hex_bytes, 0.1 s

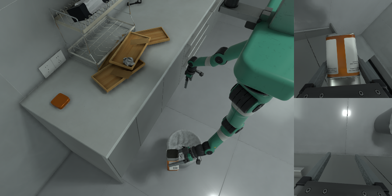R 298 1237 959, 0 100 0, -55 0 -83, 80. L 108 1211 338, -89 43 -16, -5 -43 -90, 73. Base. Camera 1672, -2 83 55, 100 3 0

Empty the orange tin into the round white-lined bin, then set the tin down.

80080080080080080000080080080080080080034B800800800
